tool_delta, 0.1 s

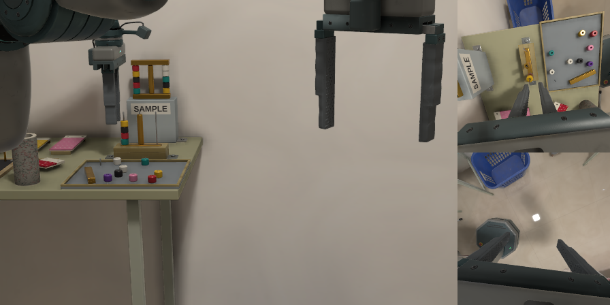R 181 207 948, 0 100 0, 80 0 -60, 128. L -273 346 1717, 0 100 0, -7 0 -100, 25. Camera 1244, -1 25 97, 100 2 0

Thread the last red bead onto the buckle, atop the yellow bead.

R500500500 L492525496500500500500
